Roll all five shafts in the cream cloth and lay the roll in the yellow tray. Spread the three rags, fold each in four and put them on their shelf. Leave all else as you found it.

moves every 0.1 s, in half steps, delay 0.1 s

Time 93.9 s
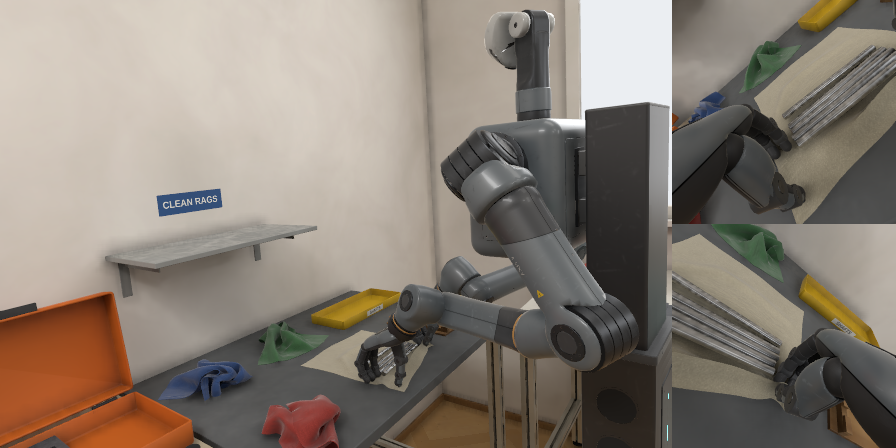C508 R548622542499600500431500572000t517546620i525559624m506558623r487555621e649571558 L517623498498600502578503438044t517485624i526425625m506425624r485425621e582566405

L494506504
Lt500495500
hold
hold
Lt500496500i500502500r500501500
Lt500496499r500505500
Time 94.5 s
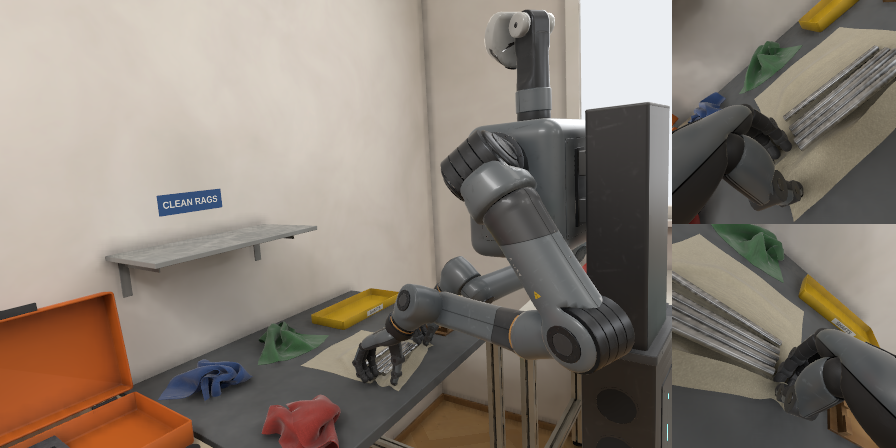C508 R548622542499600500431500572000t517546620i525559624m506558623r487555621e649571558 L516623498498600502578503438039t517481624i526425625m506425624r485425621e581567405

Lt501493499i500505499m500502500r501506500
Lt501490498i500506498m500503499r500505500
L498506502t501493499i500504499
Lt501491498i500504499m500503499r500502500
L498506502t500495499i500503500m500503500
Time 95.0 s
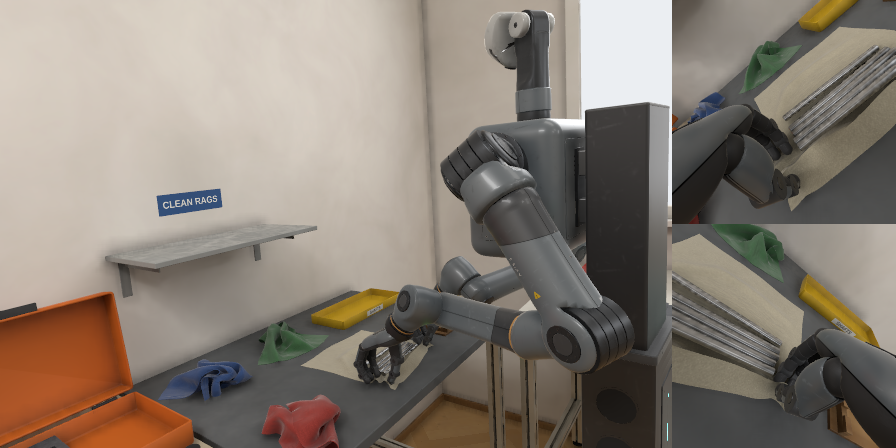C508 R548622542499600500431500572000t517546620i525559624m506558623r487555621e649571558 L516623498498600502578503438026t517472622i525432624m506428624r486432621e581567406

Lt500497500r500502500
Lt500501501i500500501r500502500
L498506500t500502501r500503500
Lt500503501
L498506500t500504501m500500501
Lt499506502i500498501m500499501r500496500
L498508502t499504501i500499500r500498500
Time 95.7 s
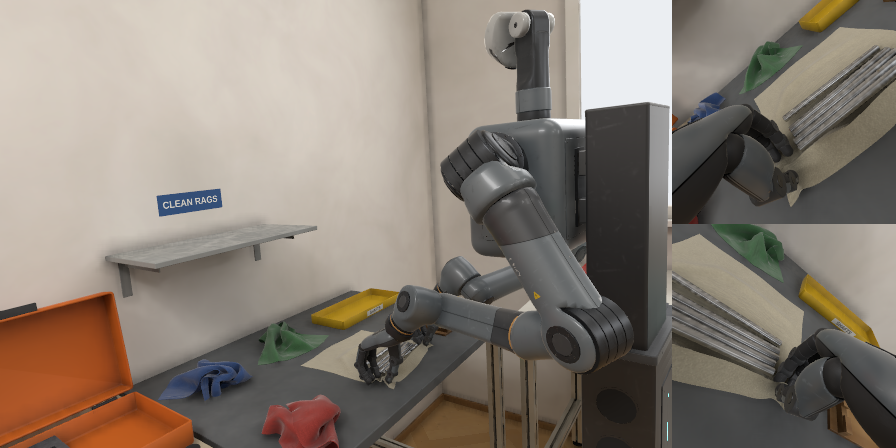C508 R548622542499600500431500572000t517546620i525559624m506558623r487555621e649571558 L516623498498600503578503438021t518469622i525434624m506430624r486436621e581567406

L498508502t499505502m500501500
L498508500t500503501i500501500m500501500r500502500
Lt500497500i500504500m500502500r500504500
L498506500t501491498i499507499m500503499
Lt501488497i499508498m500504499
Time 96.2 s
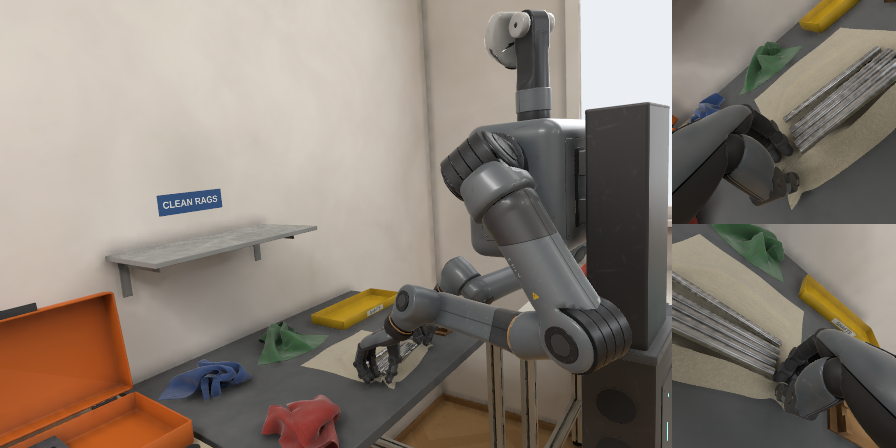C508 R548622542499600500431500572000t517546620i525559624m506558623r487555621e649571558 L515623499498600502578503438020t517470623i525435624m506431624r486436621e581567406

Lt501487496i499508498m500505499r500502500
L496504500t501492498r500502500
Rt503519491 L498506500t500498500i500502500r500503500
Lt500502501i500501500
Ri499484494m500494497 Lt500504502i500499501m500500501r500502500
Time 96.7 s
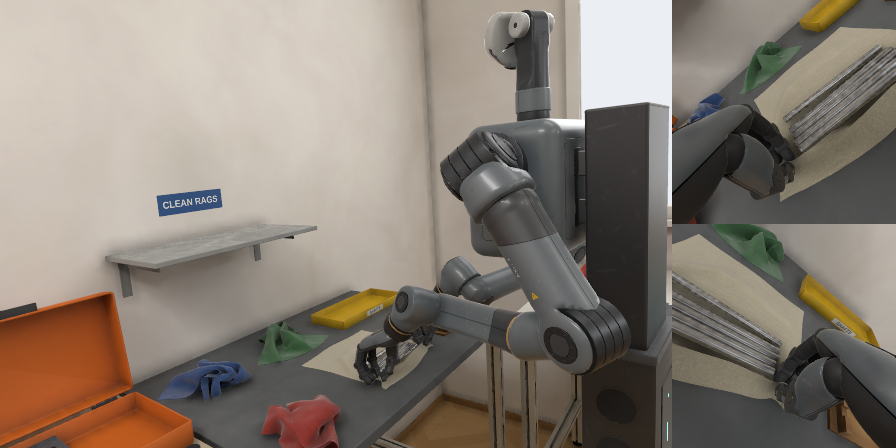C508 R548622542499600500431500572000t517546620i525559624m506558623r487555621e649571558 L515624499497600503578504438003t518459620i524442623m506436623r486440621e581568406

Rm500493497r500499500 Lt499505502
L500508500t499505502i500498501r500502500
hold
hold
Lt500505502i500498501
Lt500502501i500499500
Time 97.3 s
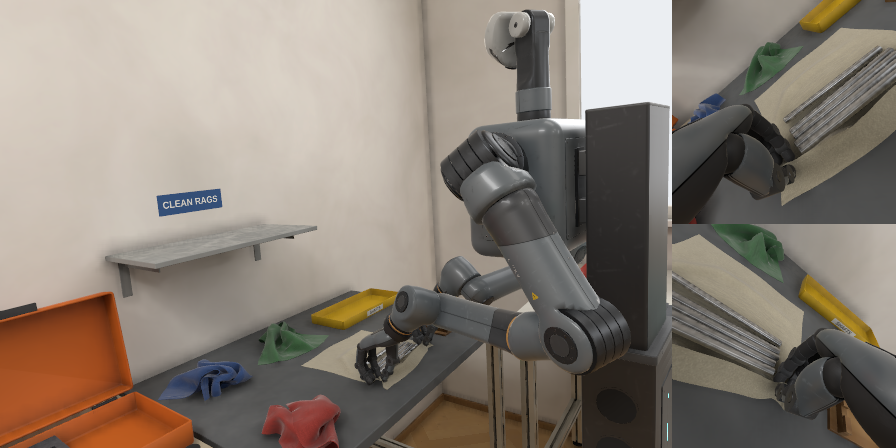C508 R548622542499600500431500572000t517546620i525559624m506558624r487554621e649571558 L515623499497600503578504438005t517461622i525442624m506437624r486442621e581568406

Lt501493497i500505498m500503499r500501500
Lt502483493i499511496m500507498
Lt503478490i499514495m500508498
Lm500506498
L498508498t503479490m500505498r500501500
L498508500i499514494m500505498r500502500
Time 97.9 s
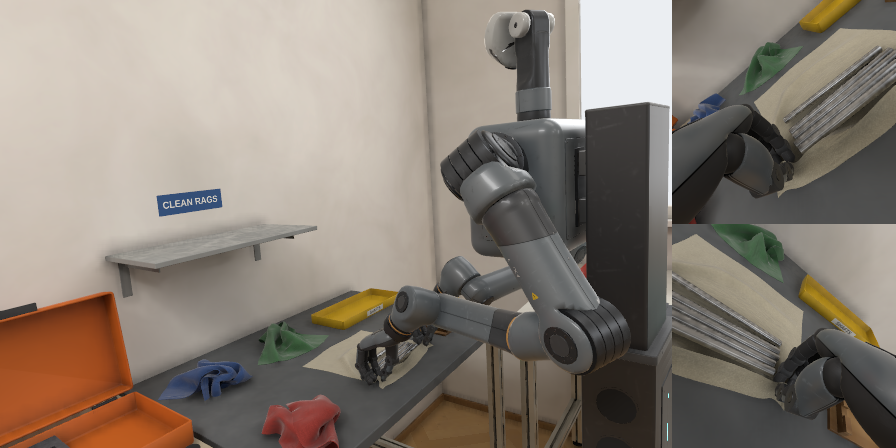C508 R548622542499600500431500572000t517546620i525559624m506558624r487554621e649571558 L515624499497600503578504438000t517457621i524444623m506442623r487443621e581568406

Lt504479490i499515494
L498508500
hold
Lm500506498r500501500
Lt504479490
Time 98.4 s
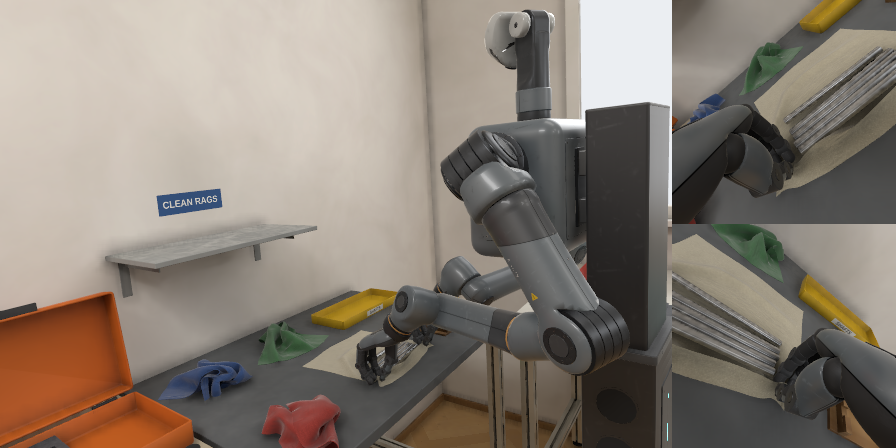C508 R548622542499600500431500572000t517546620i525559624m506558624r487554621e649571558 L515624500497600503578504438000t516457621i524444624m506442623r487445621e581568407

hold
R500504504 L498508498i499516494
R500496504500500498500 L498500498498500498500
R498488504500498498500 L498494498496500498500t504478490
R496484504 L496488500496500498500m500506498r500501500
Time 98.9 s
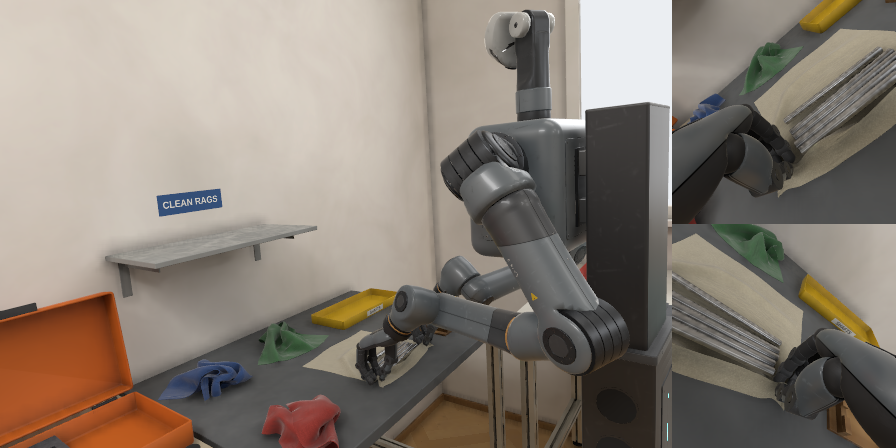C508 R548621542500600500431500572000t517546620i525559624m506558624r487554621e649570559 L514623499498600502578503438000t515456620i524444624m506442623r487446621e580568407

R496482504500496498500 L498484502496500496500i499516493
R496482506 L496482502496500496500t505479490m500507498
R494484508498496498500 L494484504496500496500i499517493m500508497r500501500
R490486508496496496500 L494486506496500496500
R488488509496498496500t503519490 L492488506496500496500t505478489
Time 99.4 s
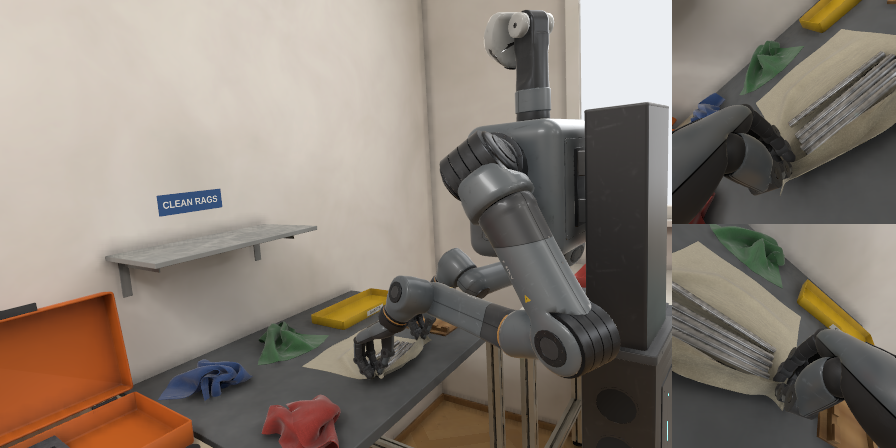C508 R546617543502600499428502570000t517546620i525559624m506558624r487554621e647570561 L513619500502600499578498437000t515455621i524444624m506442624r487447621e577570409

R488490509496498496500 L490492506496500496500i499518492r500501500
R490492510496496496500 L490492506496500496500
R490492510496496496500 L492492508496500496500
R490492510496498496500 L492492508496500496500
R488492511496498496500 L490492506496500496500
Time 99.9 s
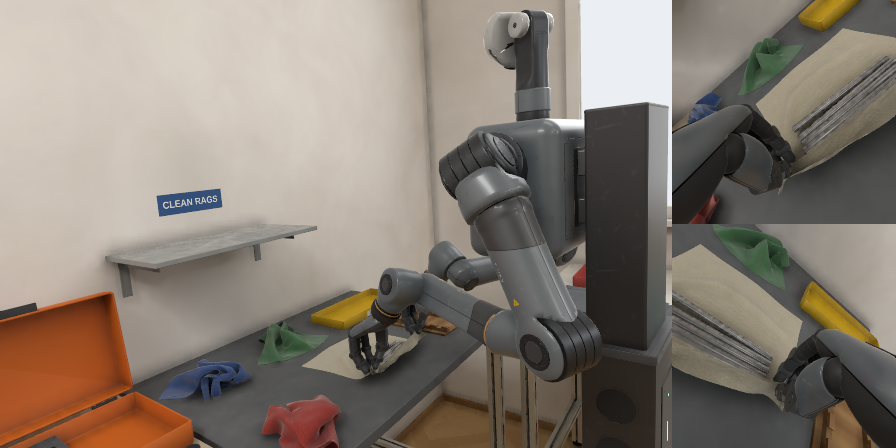C508 R543614546506600495426508567000t517546620i525559624m506557623r487554621e644569563 L511617502506600495578492438000t515455621i524444624m506442624r487448621e573573413

R490494510496498498500 L490494506496500496500
R494496504e494494510
L500498500
hold
R502500500
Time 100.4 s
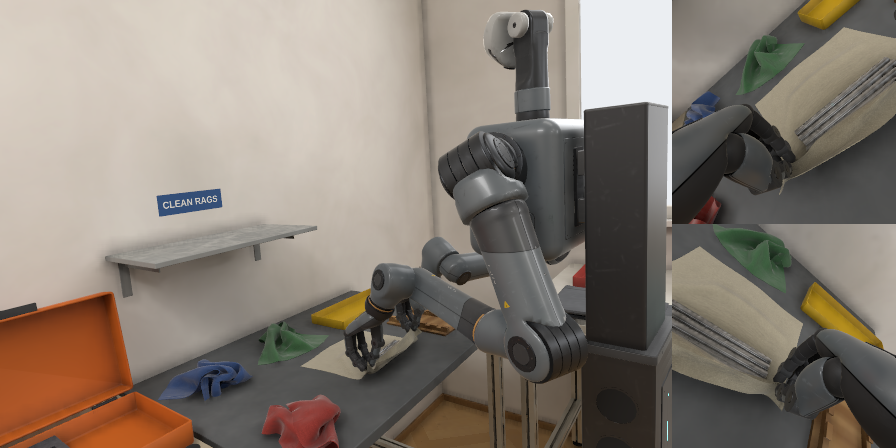C508 R542613547508599493426510566000t517546620i525559624m506557623r487554621e642569564 L510616502508599493578489438000t515455621i524444624m506442624r487448621e571575415

hold
hold
hold
hold
hold
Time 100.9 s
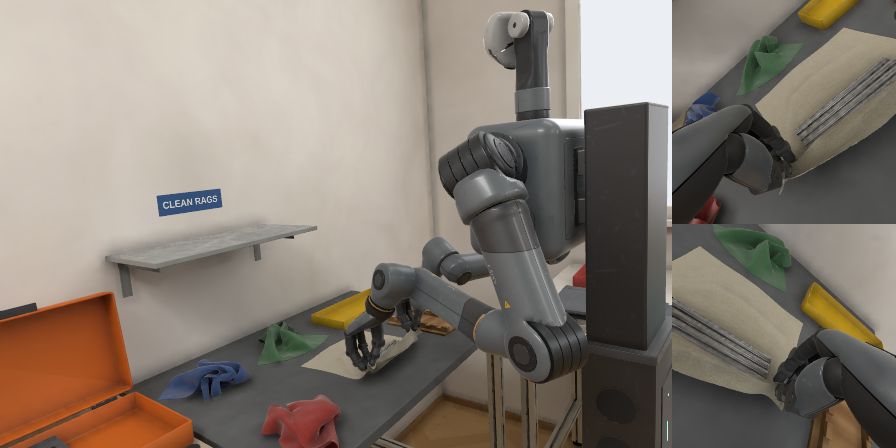C508 R542613547508599493426510566000t517546620i525559624m506557623r487554621e642569564 L510616502508599493578489438000t515455621i524444625m506442624r487448621e571574414

hold
hold
hold
hold
hold
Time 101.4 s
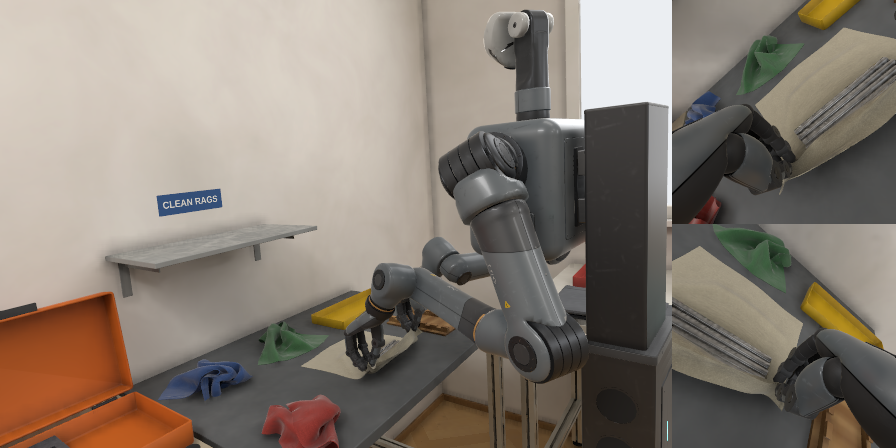C508 R542613547508599493426510566000t517546620i525559624m506557623r487554621e642569564 L510616502508599493578489438000t515455621i524444624m506442624r487448621e571574414

hold
hold
hold
hold
hold
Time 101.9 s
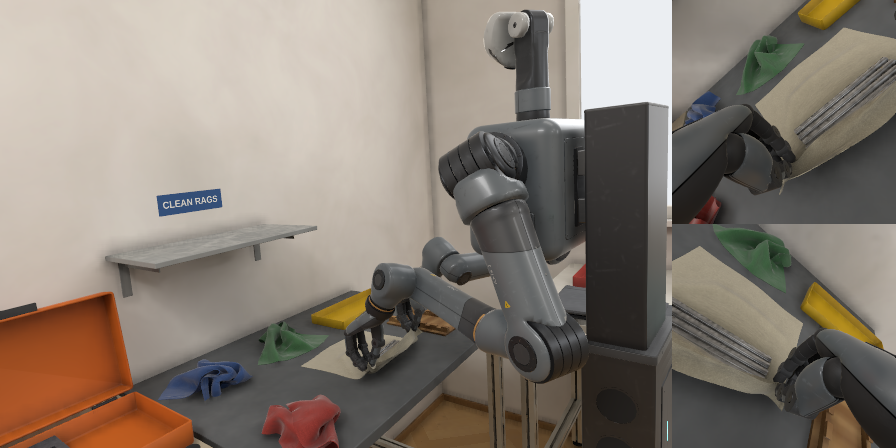C508 R542613547508599493426510566000t517546620i525559624m506557623r487554621e642569564 L510616502508599493578489438000t515455621i524444624m506442624r487448621e571574414

hold
hold
hold
R498500502496498496500 L496500502496500496500e482506503
R494500506492498492500 L494500504494500492500e464510506
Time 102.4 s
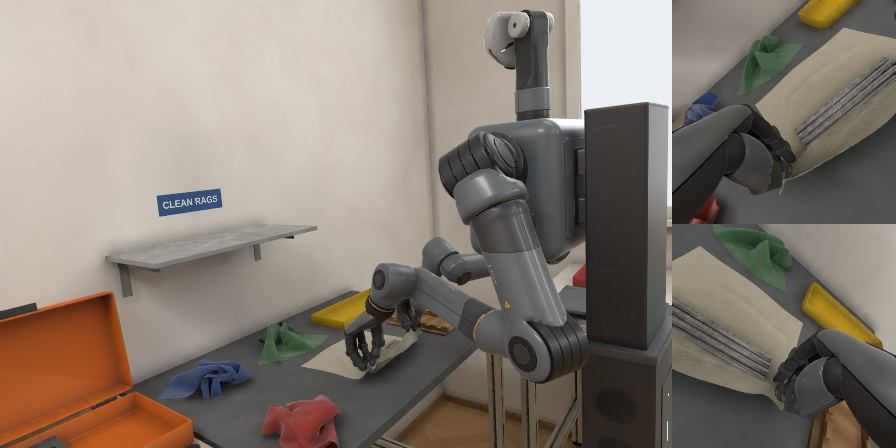C508 R542613547508599493426511566000t517546620i525559624m506557623r487554621e642569565 L510616502509599493578489438000t515455621i524444624m506442624r487448621e570575415

R492502508490498490500 L492502506492500490500e460512510
R490502508491498488500 L492502506491500488500e459512518
R492500508491498488500 L492500506491500488500e465512525
R492500508490496490500 L492500508491502488500e471510529
R494502506488496490500 L492500508491500488500
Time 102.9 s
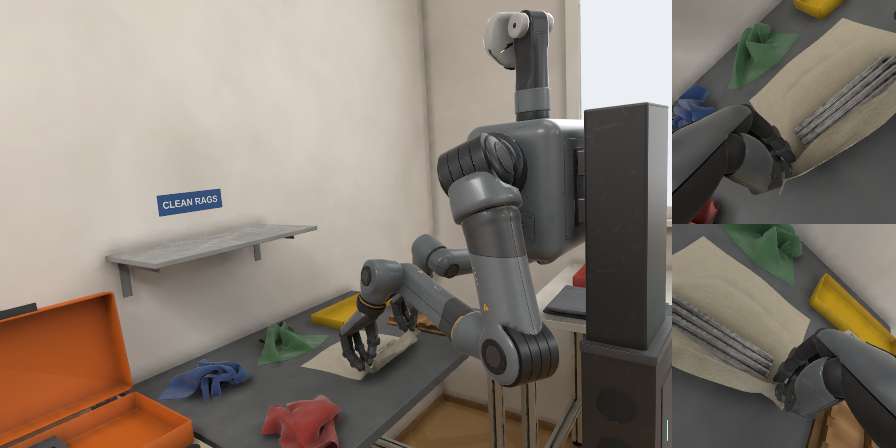C508 R540614549519597485426524563000t517546620i525559624m506557623r487554621e636568566 L508616504519597485576476439000t515455621i524444625m506442624r487448621e560578420

R492502506489498488500 L492500506491500488500
R492502506491498488500 L492502506491500488500e471508527
R492502508491498488500 L492504506490498490500e463506520
R492504508491496488500 L492504508490498490500e461504518
R494506506491498488500 L492504508491498488500e463502520
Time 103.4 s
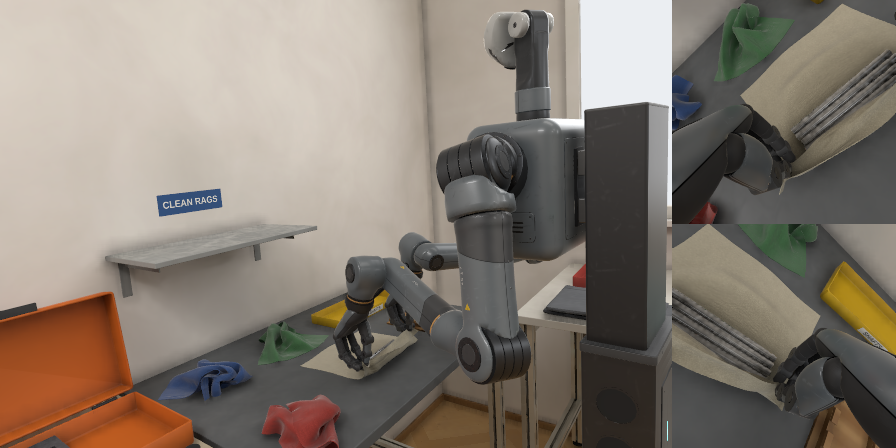C508 R538615550532592476428540557000t517546620i525559624m506557623r487554621e630568567 L506617505531592476572460443000t515455621i524444624m506442624r487448621e552580426

R494504506491498488500 L492504506491498488500
R494504506490498490500 L492504506490498490500
R494504506490498490500 L492504506492498490500
R494504504492498492500 L494502504492498492500
hold
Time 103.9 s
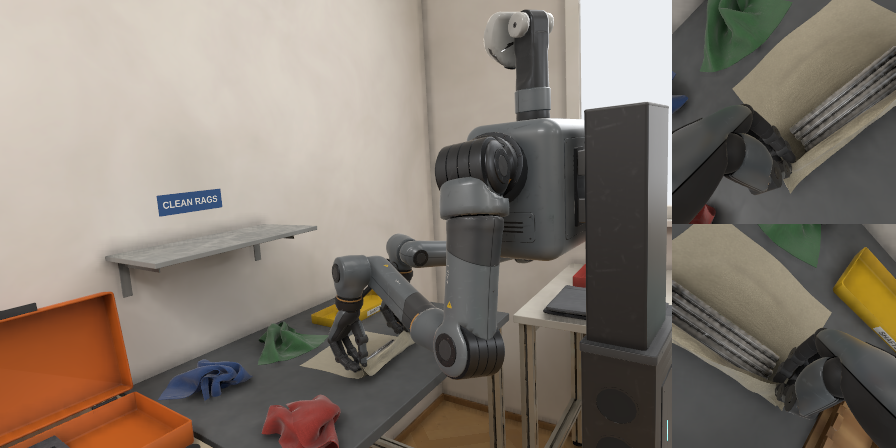C508 R537616551541586469432551552000t517546620i525559624m506557623r487554621e624567568 L505617506541586470569449448000t515455621i524445624m506442624r487448621e546581433

L498500502500500498500
R502498500500500500500 L500500500
hold
R500500500
hold
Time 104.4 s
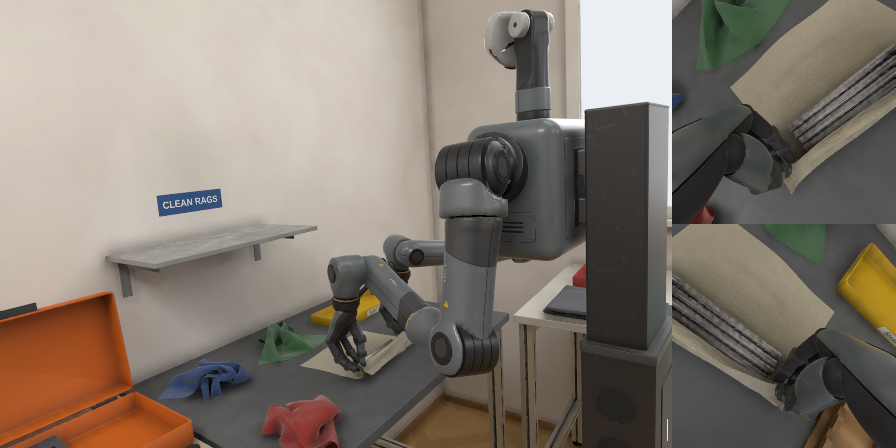C508 R537616551542585469432552551000t517546620i525559624m506557623r487554621e624567568 L504617507542585469568448448000t515455621i524445624m506442624r487448621e546581433

L502500500500500502500
R502500496504502504500 L504500496502500506500
R506500494508502510500 L508498494508502510500
R510498492511502514500 L512498493511502514500
R514498491515502517500 L514498489513502517500
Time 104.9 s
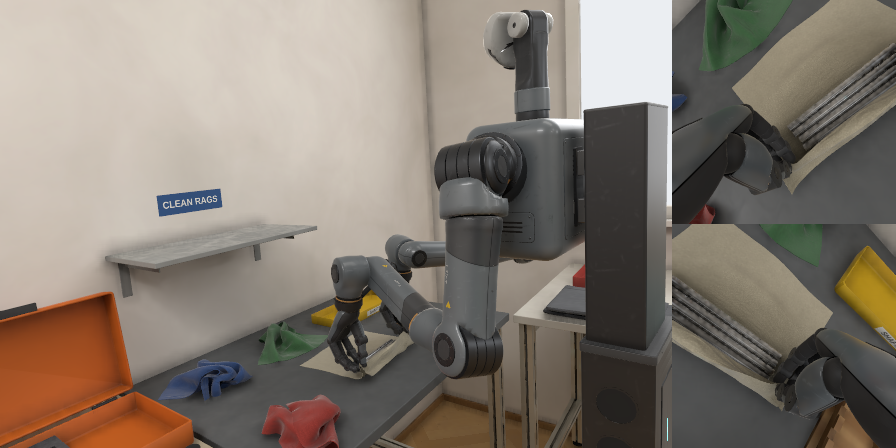C508 R537616551537588471430547554000t517546620i525559624m506557623r487554621e627568567 L505617506537589472570454446000t515455621i524445624m506442624r487448621e549580429

R514498489515502519500 L514496489513502519500
R515500487515502519500 L516498489515502519500
R513500487515502517500 L514500489515502519500
R512500489515502517500 L514500489513502519500
R515506487513500519500 L516506489513500519500
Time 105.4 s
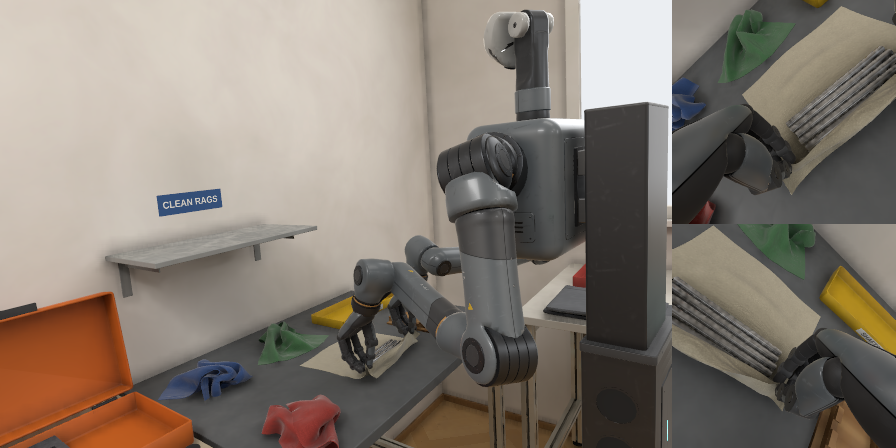C508 R540616548521596484425526561000t517546620i525559624m506557623r487554621e637569565 L509617503520597483576474440000t515455621i524445624m506442624r487448621e558577416

R519512483513500519500 L519512487515500519500
R521518483515500519500 L519516487515500519500
R521520481515500517500 L519518487515500517500
R517518485511500514500 L514518489511500514500
R512512489508500510500e520498497 L510512490508500510500
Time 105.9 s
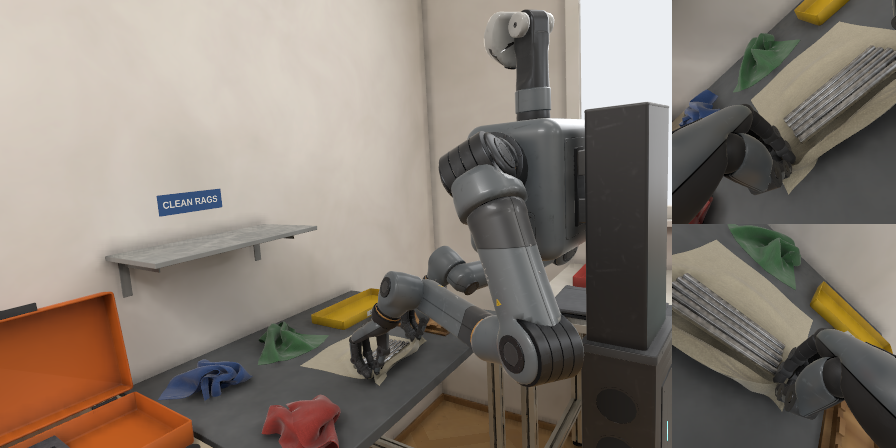C508 R545620543503600498422503563000t517546620i525559624m506558623r487554621e648569561 L513621500502600498578497437000t515454621i524445624m506442624r487448621e568570404

R506508494504500504500 L506508496506500504500
hold
L500502498500500500500
R500500500
L500500500
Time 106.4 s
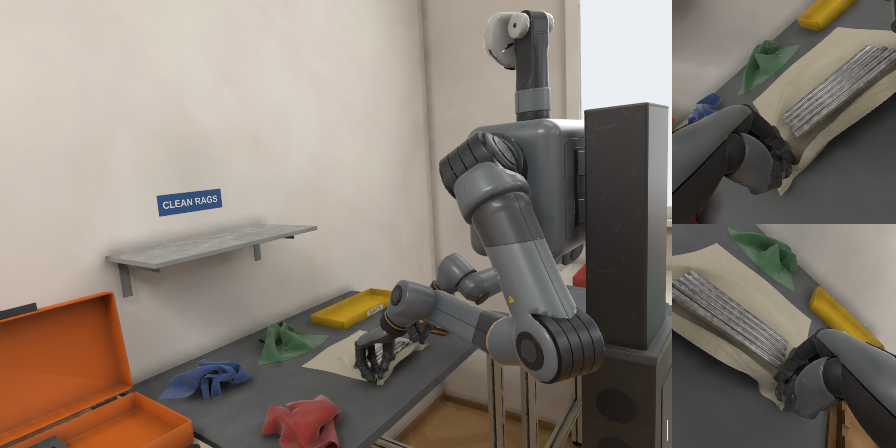C508 R545621543501600500422501563000t517546620i525559624m506557623r487554621e649569562 L514622500500600500578500437000t515454621i524445624m506442624r487448621e570569403

hold
Rt503519491 Li499517493
R502502498t502510495i499490496m500498498r500504501 L502500498t504488495i499510496m500504498r500496500
R504500496t501492501i500502499m500506500r499509500 L504500496t503507501i500496499m500495500r499487500
R508500494t500479503i501510500m500512501r499513500 L506500494t502520503i501486500m500489500r498482501
R508500492t500477504i501512501m500512502r499509499 L506500492t502523503i501485500m500489500r499488500
R508498490i501509501m500507501r499507500 L508498492r499493499
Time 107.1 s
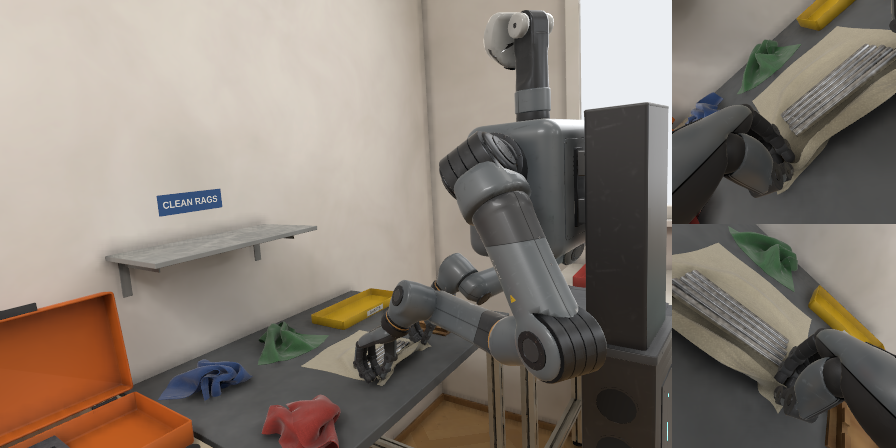C508 R547621542501600500422501563016t517533622i525565624m506566624r486565621e650569561 L515622499500600500578500437015t517466623i525436624m506434624r486434622e571568402

R509496488t500494501m500502500 L508496492t500507500i500496500
R510494490 L508492492t500501500
R508490490i500499500r500501500 L508490494i500501500
R508490490 L508490494
R506490492 L506492494
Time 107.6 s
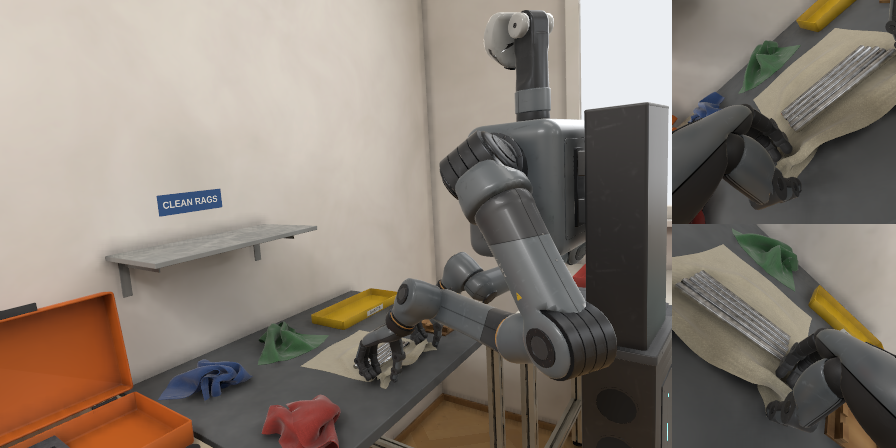C508 R549619539501600500422501563031t517523624i526570624m506570624r485570621e652569560 L517621497500600500578500437030t517477623i526430624m506429624r485430621e573566400

R504492494 L504492496
R504494494 L504492498
R504496494 L504494498
R502496496
hold
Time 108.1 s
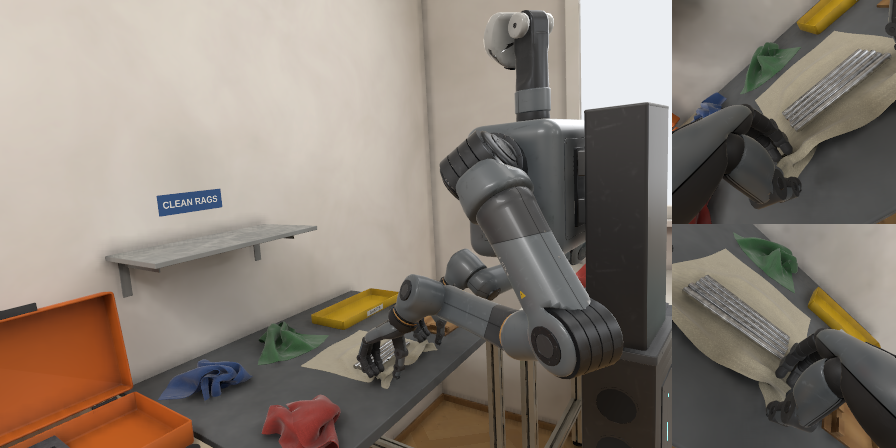C508 R550617538501600500422501563030t517523624i526570624m506570624r485570621e652569559 L519619496500600500578500437030t517476623i526430624m506429624r485430621e574565399

hold
hold
R500498504504498504500 L496498500504500504500
R502496506508498510500 L490496498506500508500
R502496508509500512500 L486496495510500510500
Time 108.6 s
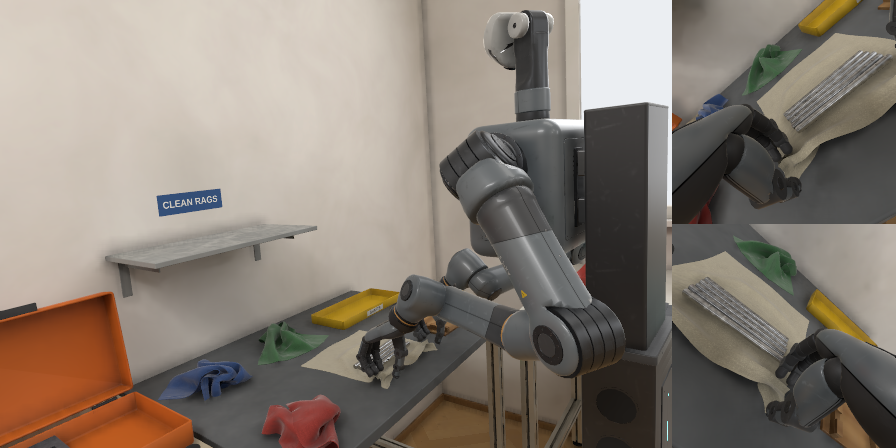C508 R550617538497600502422496562030t517523624i526570624m506570624r485570621e654568560 L517618496497600502578504437030t517476623i526430624m506429624r485430621e575564398

R500496510511500514500 L482494497511500514500
R498498510513498517500 L482496497513498515500
R500500510513498515500e512490505 L482500499513498515500
R502512508510500510500e508492504 L486512497509500512500
R500522506504500508500 L494522498
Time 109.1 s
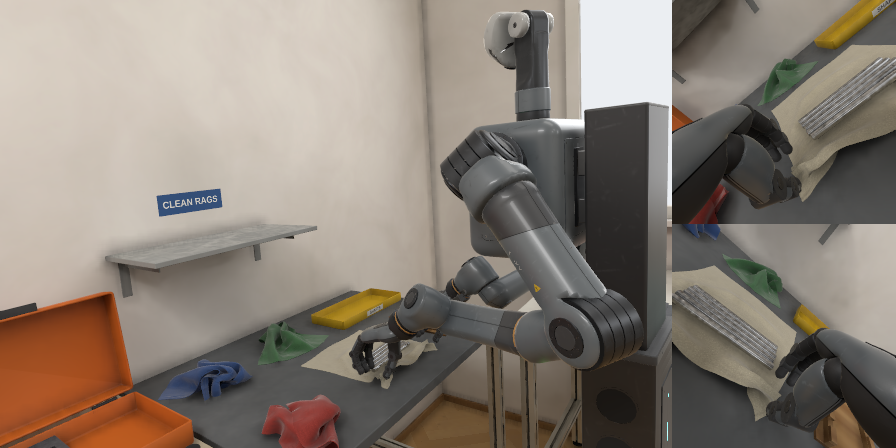C508 R550617541484598513423479561030t517523624i526570624m506570624r485570621e657566560 L512618496484598513576520439030t517476623i526430624m506429624r485430621e580561397

R500516502502500504500 L498516500502500502500e502502502
Le498502500
R500500500
hold
hold
R500504500 L500506500
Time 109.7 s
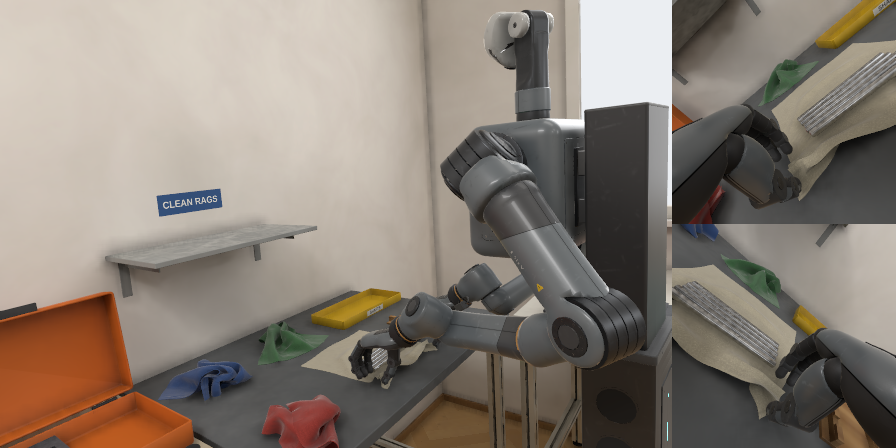C508 R550619542482597514424478561030t517523624i526570624m506570624r485570621e657566560 L512620496483598514576522439030t517476623i526430624m506429624r485430621e580562397

R498510500 L498510500
R498510500 L498508500
L500504500
R500506502 L500504500
R500504502 L500506500
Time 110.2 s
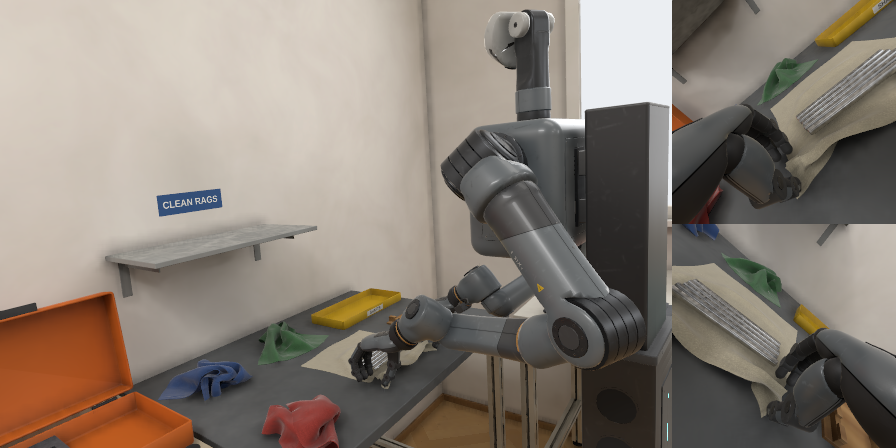C508 R549620542482597514424478561030t517524624i526570624m506570624r485570621e657567560 L512622496483598514576522439029t517476623i526430624m506429624r485430621e580562398

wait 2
R500504500 Lt500502500
R504504498 L502504496t500502500
R508504496 L506504492t500502501
R510504494 L508504490
R510506494t499497500 L510506490t500504501
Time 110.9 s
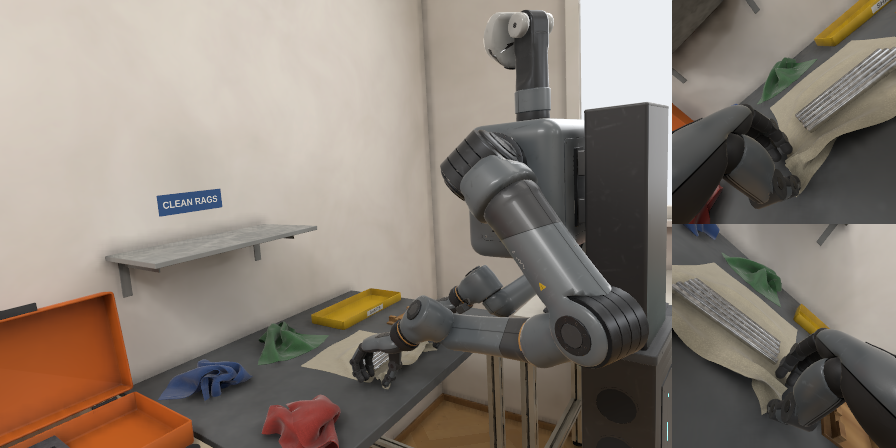C508 R551620541482597514424478561027t517526623i526570624m506570624r485570621e658566559 L513622495483598514576522439027t517474623i526430624m506429624r485430621e581561397

R510506494t499496500 L510506488t500505501
R510506494 L510506488t500506501
R510506494t499494501 L509508488
R512506495t499494501 L509508488t499507501
R512506493t499493501 L510508488t499508501
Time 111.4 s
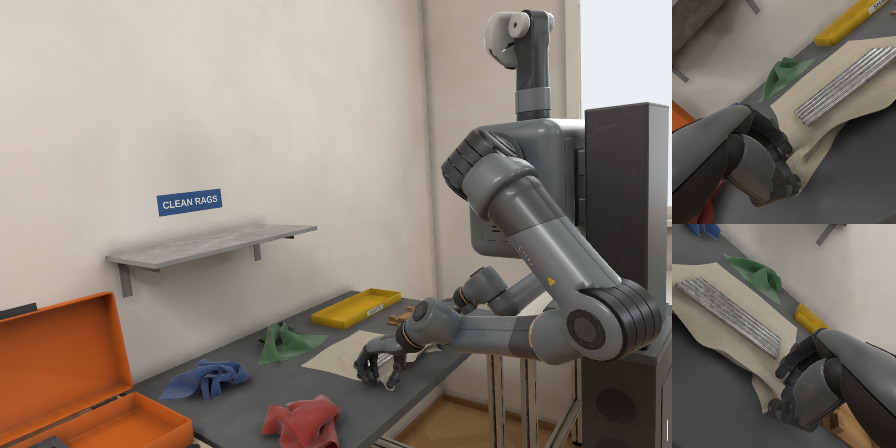C508 R553620540482597514424477561027t517526623i526570624m506570624r485570621e660566559 L516622492483598514576522439027t518473623i526430624m506429624r485430621e585558395

R512508495t499492501 L510506488t499509501
R508508496t499492502
Rt499491502 L502508496t499509501
hold
Lt499509501
R502508498t499490501 L500506498t499509502
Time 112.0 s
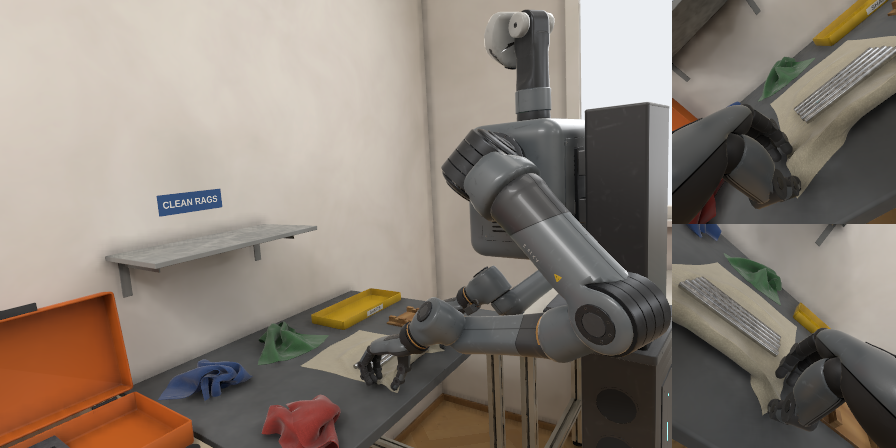C508 R554620539482597514424477561027t517526623i526570624m506570624r485570621e661566558 L517622491483598514576522439029t517475623i526430624m506429624r485430621e586557395

R502504500498498496500t499489501 L500500498496502498500
R502498500494498492500 L500496500494506494500
R500492500492496490500t500491501 L500492502492510492500
R498488498492494490500 L502488504492512492500
R498492496492492490500t501504500 L506492506492512492500t500496499
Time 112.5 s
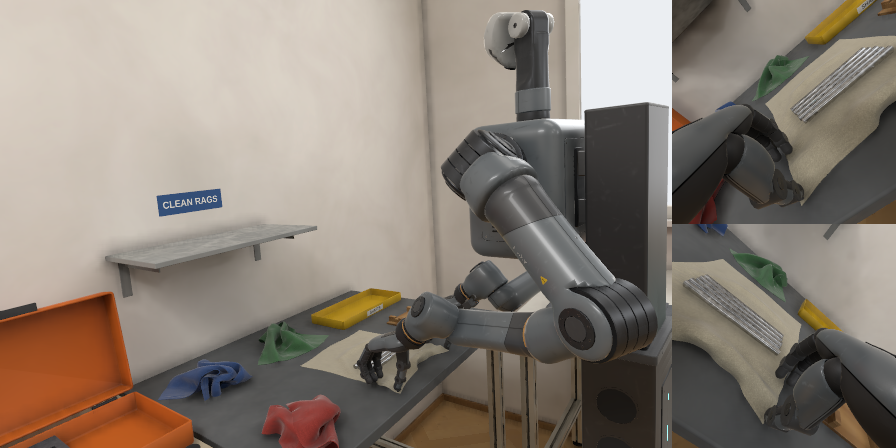C508 R554619538490599508420487559038t516515624i526570624m506570624r485570621e660565560 L517620491490599509573513432037t516484625i526430624m506429624r485430621e577557391

R498498494492492490500t500507499 L508498506492514492500t501494498
R498500494494492490500t500507499 L508502506490514492500t501494498
R498502492494492490500 L508502506490514492500t500497499
R498502492492490490500 L510500508492514492500t500499500
R500502492492490492500 L510502506492514494500
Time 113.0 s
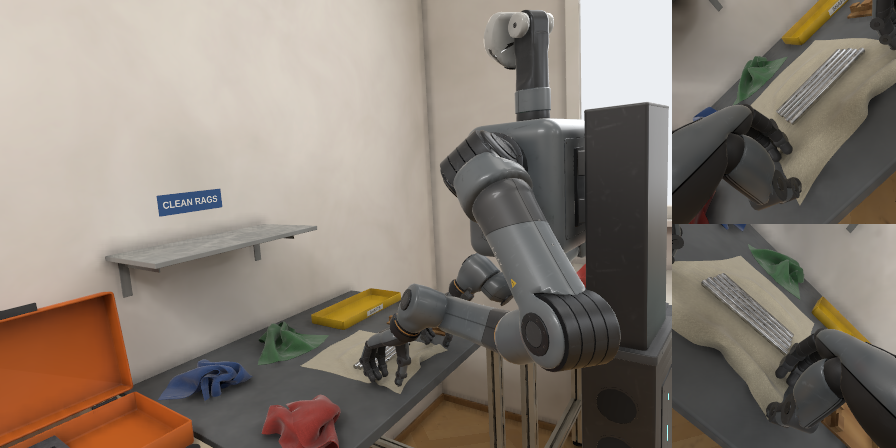C508 R554619536498600502415498553031t517523623i526570624m506570624r485570621e658565563 L520620493498600502565503424031t517477623i526430624m506429624r485430621e565559389

R500510494496494494500 L506510504494510496500
R500516498498498496500 L504516502496506498500
R500512500 L502512502
hold
hold
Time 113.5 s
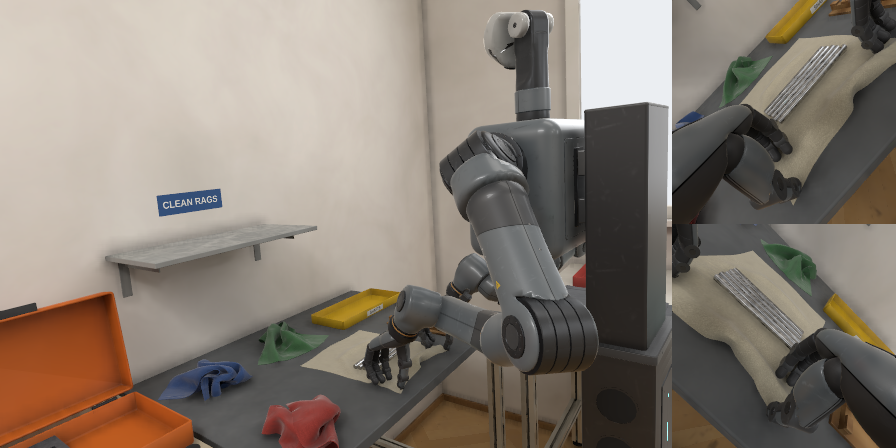C508 R555621536501600499414501550031t517523623i526570624m506570624r485570621e657565563 L521623493500600499560499420031t517477623i526430624m506429624r485430621e561560390

hold
R500502500 L500504500
R500508500 L500510500
R500512498 L500512500i500499500r500502500
Ri500501500 L500512498500500498500t500495499i500501500m500501500r500505500
R502508500i500502501 L500510498t501491499i500503500m500502500
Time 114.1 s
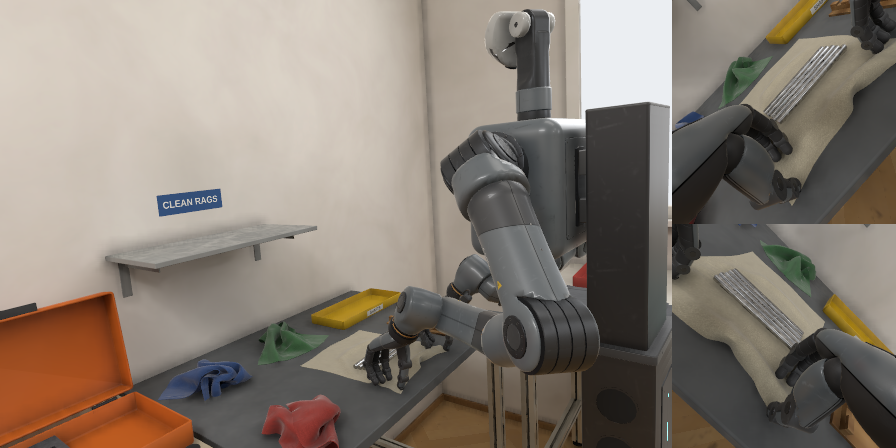C508 R554622535500600500414500550030t516523623i526569624m506570624r485570621e657565563 L521623493500600500560500420030t516477623i526431624m506430624r486432621e561560390

L500508498
R502506500t501500500 L500506498i500503500r500502500
Ri500503501m500501501 Lt500499500m500501500r500502500
Lt500501500r500503500
Lt500502500
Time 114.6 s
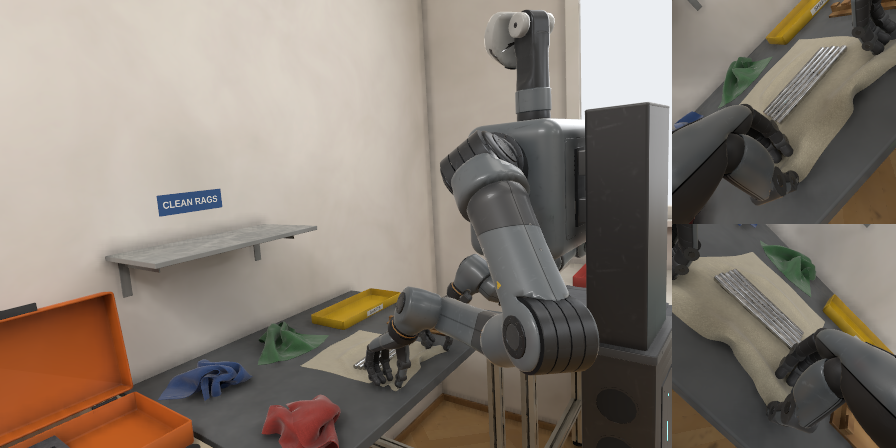C508 R555622535500600500414500550030t517523623i526569625m506570625r485570621e657565563 L521623493500600500560500420020t517469622i525434624m506432624r486436621e561560390

Lt500502501
Ri500503500 Lt500502501i500499501
Lt500502501
Rt500501500i500499500m500499500r500496500 Li500499500
Rt500506499i500495499m500498499r501494500 L500506496t500502500i500499500r500498500
R502506500t501513498i499492499m500496499 Lt500501500i500500501m500499501
R504506498t502520494i499488497m500494498 L502506496t500497500i500503500m500500501r500501500
Rt503526490i499485495m500492497r500498500 Lt501489498i500506499m500502500
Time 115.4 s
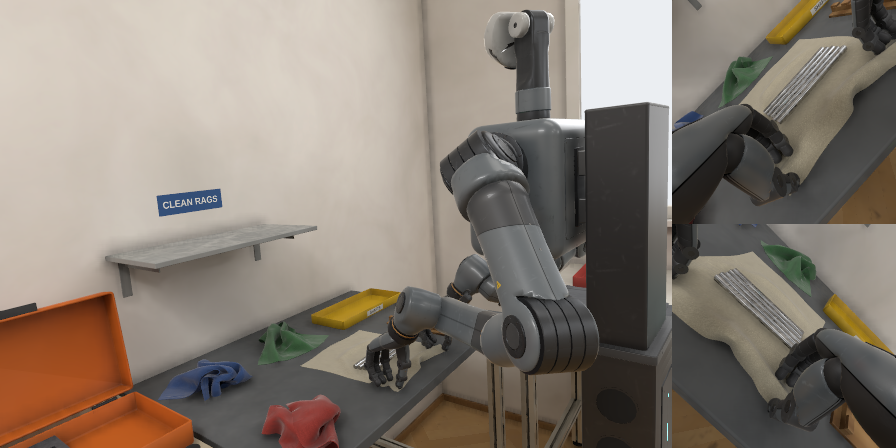C508 R555622535501600500414501550012t518536621i525563623m506566623r486564621e657565563 L521623493500600500560500420022t517471623i525434625m506432625r486436621e561559389

R504504498t501517493i499488496m500493498r500497500 Lt501481494i499511496m500505498
R504504498t501509497i499492498r500496500 L502506496t502479492i499513496m500507498r500502500
Rt501505499m500498501 L502504496t501487495i499509497
Rt501503500i499493499m500498501r500497500 Lt501495498i500504499r500502500
R500500500500500500500t500502500r500497500 L500500500t499515505i501494502m500499502r500498500
